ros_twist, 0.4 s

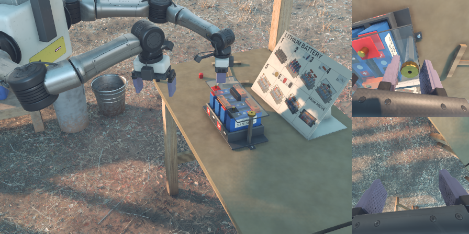R 597 -154 1218, 5 6 -100, 100 6 5, 94. L 663 345 995, 0 0 -100, -28 96 0, 38. Base. Camera 1042 -1074 1843, -31 75 -58, 93 37 -3

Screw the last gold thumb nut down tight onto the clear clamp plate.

right_twist: {linear: {x: 0.000, y: 0.000, z: 0.000}, angular: {x: 0.00, y: 0.00, z: 0.00}}
right_gripper: {position: 0.094}
left_twist: {linear: {x: 0.000, y: 0.000, z: 0.000}, angular: {x: -0.01, y: 0.01, z: 2.16}}
left_gripper: {position: 0.038}
cmd_vel: {linear: {x: 0.000, y: 0.000}, angular: {z: 0.000}}
